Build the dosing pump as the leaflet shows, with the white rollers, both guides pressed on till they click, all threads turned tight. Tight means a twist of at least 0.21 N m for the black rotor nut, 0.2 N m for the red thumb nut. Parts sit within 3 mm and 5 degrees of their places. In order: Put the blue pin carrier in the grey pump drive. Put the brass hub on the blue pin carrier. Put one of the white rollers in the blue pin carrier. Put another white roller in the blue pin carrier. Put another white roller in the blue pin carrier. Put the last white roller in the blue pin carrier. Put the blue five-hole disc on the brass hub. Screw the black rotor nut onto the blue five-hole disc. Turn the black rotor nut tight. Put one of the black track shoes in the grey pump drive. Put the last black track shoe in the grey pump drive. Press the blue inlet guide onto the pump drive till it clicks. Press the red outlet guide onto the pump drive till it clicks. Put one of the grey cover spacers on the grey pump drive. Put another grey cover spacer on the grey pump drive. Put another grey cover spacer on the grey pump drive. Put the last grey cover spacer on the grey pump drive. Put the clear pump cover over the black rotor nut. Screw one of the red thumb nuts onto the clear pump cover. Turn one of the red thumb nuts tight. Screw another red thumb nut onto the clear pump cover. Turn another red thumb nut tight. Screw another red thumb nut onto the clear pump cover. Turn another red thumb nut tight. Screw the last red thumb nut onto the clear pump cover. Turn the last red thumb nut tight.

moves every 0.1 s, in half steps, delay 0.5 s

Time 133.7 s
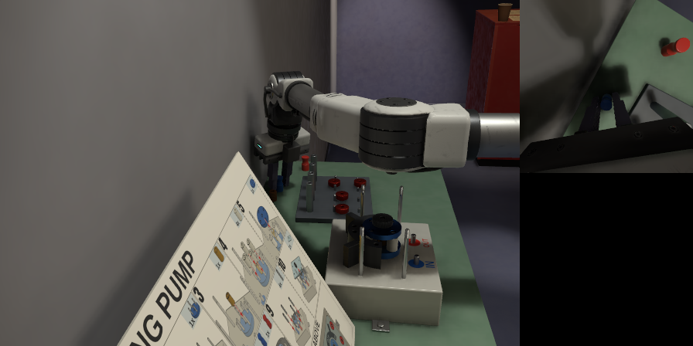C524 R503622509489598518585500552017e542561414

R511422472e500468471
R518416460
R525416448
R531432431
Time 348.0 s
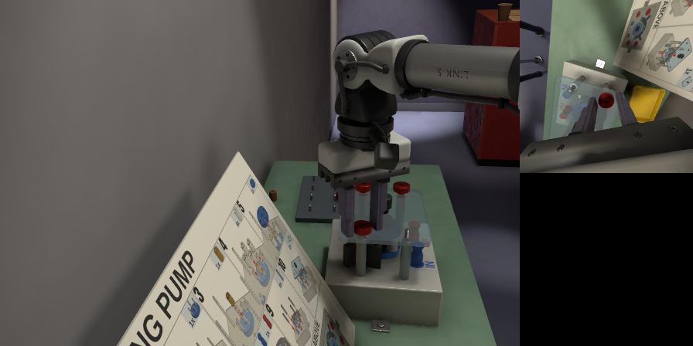C524 R530592405500600500406500465033e587530335

hold
hold
hold
hold
R500500500500544500500
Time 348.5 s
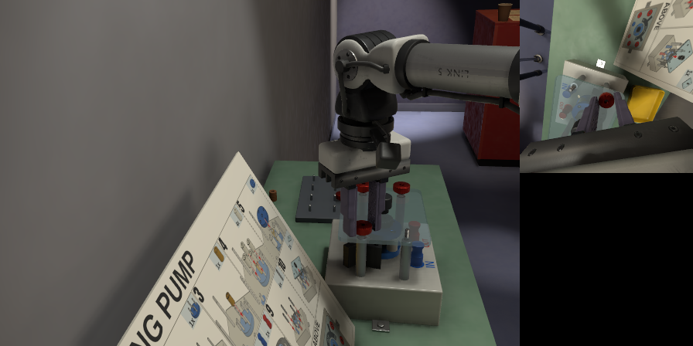C524 R530592405500600500406500465025e587530335

R500500500500588500500
R500500500500606500500e487544491
R500500500500606500500
R498500499500606500500
R498500499500606500500
R498500499500606500500
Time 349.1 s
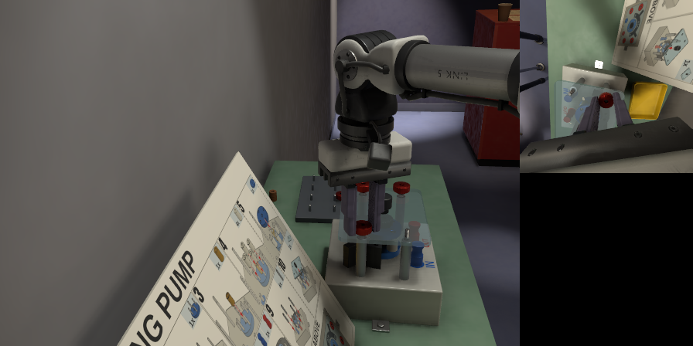C524 R530592405500600500401500486024e587531335

R498500499500608500500
R496500501500608500500e487536499
R496500501500606500500
R496500501500606500500e494510502
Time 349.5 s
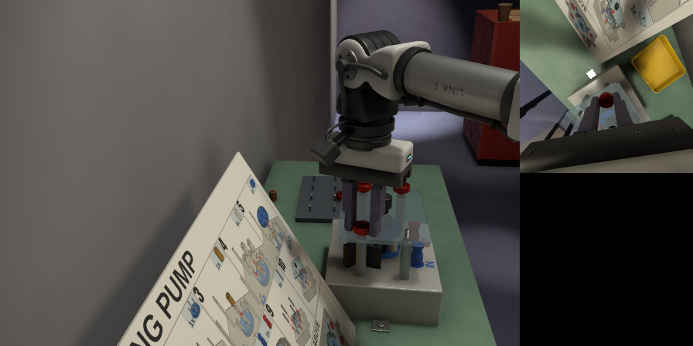C524 R530592405500600500420500560024e585539333

R496500501500606500500e501490502
R496500501500606500500
R496500501500608500500
R497500503500608500500e499494502
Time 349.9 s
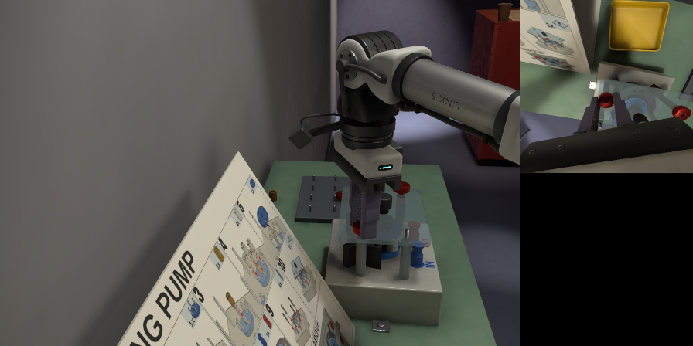C524 R530592405500600500487500599024e583546332

R497500503500606500500
R497500503500606500500e498502501
R497500503502608499500e504490499
R497498503502608499500
